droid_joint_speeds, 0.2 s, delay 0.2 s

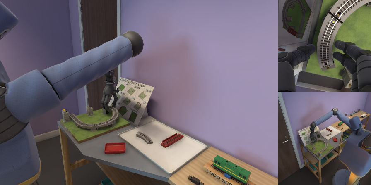R joints 112 -1 -110 89 -69 22 -12, 720 217 83, 0 1 -100, -97 -22 0, 44, tips 0 -34 176, 15 33 178, -15 33 178. Torso joints 603. Camera 98 -824 566, 63 72 -29, 76 -66 2

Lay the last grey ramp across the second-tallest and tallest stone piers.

[0.03, 0.00, 0.02, 0.00, -0.02, 0.03, -0.01, 0.69, 0.000, 0.000, 0.000, 0.000, 0.000, 0.000, 0.000, 0.000, 0.000, 0.000]
